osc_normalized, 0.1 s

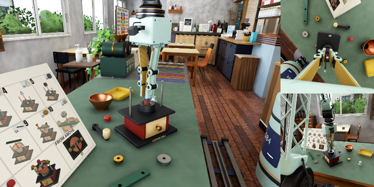R 592 41 163, 0 0 -100, 74 -67 0, 15. Camera 503 674 380, 17 -93 -34, -98 -19 2

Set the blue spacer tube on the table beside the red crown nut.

[0.000, 0.000, 0.022, 0.000, 0.000, 0.000, 1.00]
